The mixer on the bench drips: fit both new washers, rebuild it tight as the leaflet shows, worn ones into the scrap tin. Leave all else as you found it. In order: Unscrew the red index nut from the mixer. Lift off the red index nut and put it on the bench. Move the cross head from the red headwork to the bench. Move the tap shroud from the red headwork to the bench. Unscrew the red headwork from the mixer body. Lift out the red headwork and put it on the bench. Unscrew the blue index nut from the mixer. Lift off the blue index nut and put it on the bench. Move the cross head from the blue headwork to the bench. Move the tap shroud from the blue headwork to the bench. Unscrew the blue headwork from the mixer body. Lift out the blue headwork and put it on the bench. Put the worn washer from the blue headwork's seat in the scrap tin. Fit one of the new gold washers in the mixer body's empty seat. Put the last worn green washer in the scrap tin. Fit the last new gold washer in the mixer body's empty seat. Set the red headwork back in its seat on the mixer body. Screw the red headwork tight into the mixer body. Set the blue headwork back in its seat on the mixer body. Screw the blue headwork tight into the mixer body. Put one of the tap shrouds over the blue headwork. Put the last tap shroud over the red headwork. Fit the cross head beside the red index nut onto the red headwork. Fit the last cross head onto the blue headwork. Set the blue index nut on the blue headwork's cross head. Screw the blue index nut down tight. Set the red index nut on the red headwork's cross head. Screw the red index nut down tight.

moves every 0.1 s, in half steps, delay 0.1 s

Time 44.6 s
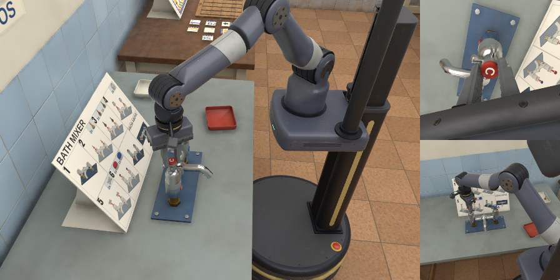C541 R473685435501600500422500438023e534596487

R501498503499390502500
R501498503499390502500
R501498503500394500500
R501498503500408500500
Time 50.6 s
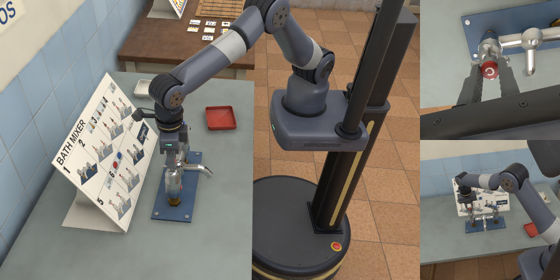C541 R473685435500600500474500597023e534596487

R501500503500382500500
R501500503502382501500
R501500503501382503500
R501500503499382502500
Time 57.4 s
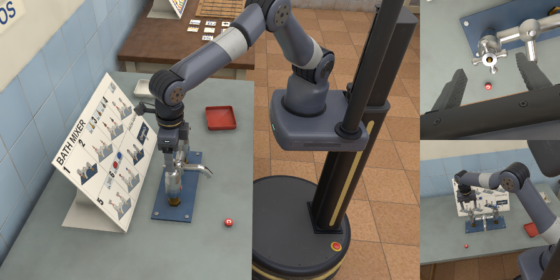C541 R473685435501600500509500600071e534597487

R501528503
hold
R504502502499500502460
R502498501499500502460
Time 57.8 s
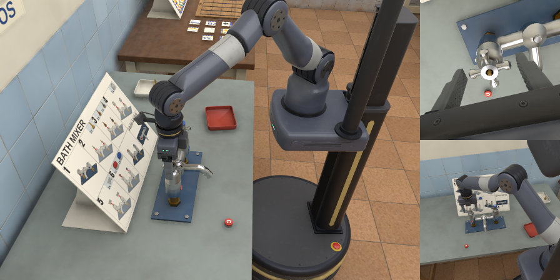C541 R473690435501600500509500600071e533598486

R502498501500500500460
R501498503500500500460
R501498503500500500490
R501498503500500500490
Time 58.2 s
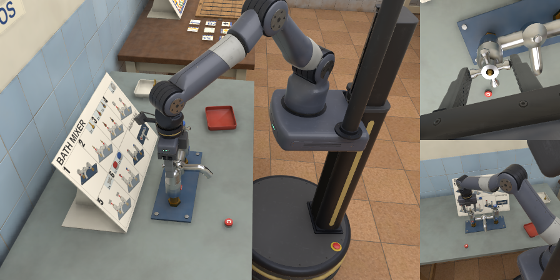C541 R473690435500600500509500600057e533598486

R502498501500500500490
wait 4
R501478503
R504458502
R508444497
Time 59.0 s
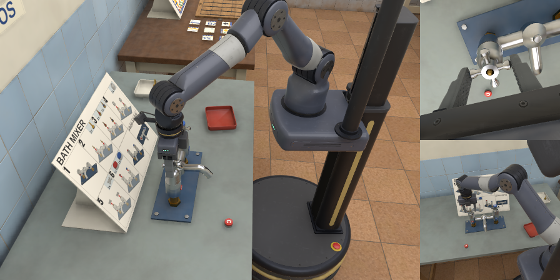C541 R473687435500600500509500600057e534596487

R516446486
R533464463
R551490441
R562520429
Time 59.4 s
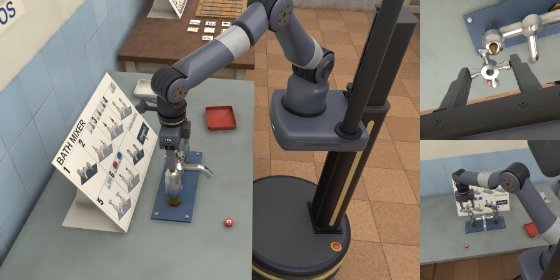C541 R478678429500600500509500600057e538595484

R563544427
R559562431
R554572436
R547582445
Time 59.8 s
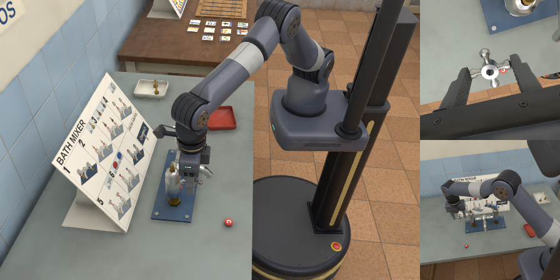C541 R491689413500600501509499600057e541602474

R541590452
R534598461
R526600471
R517594484
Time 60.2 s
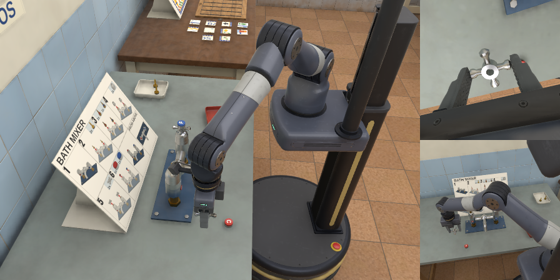C541 R499709403500600501509499600057e541613465

R509584491
R505562496
R503540499
R502522501
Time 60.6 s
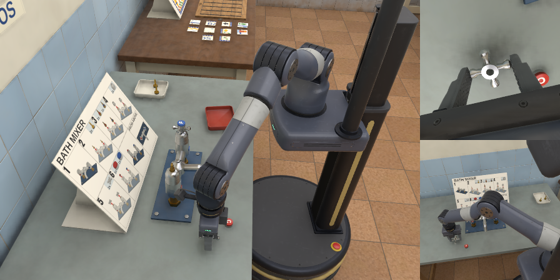C541 R500725401500600501509499600057e540621461

R501516503
R501508503
hold
hold
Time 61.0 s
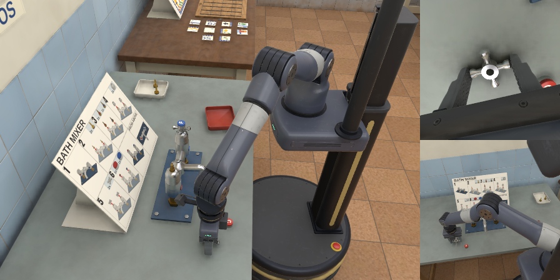C541 R500729401500600500509500600057e539623460

R501502503500500500515
hold
hold
hold
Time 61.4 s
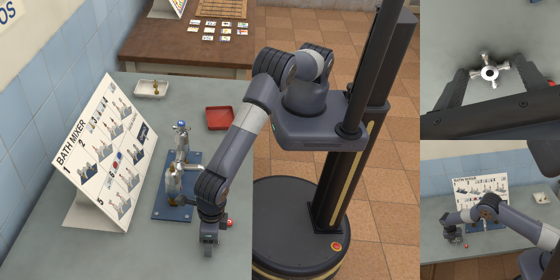C541 R500729401500600500509500600072e539623460

R501484503500500500486
R501462503
R496434507
R489412517
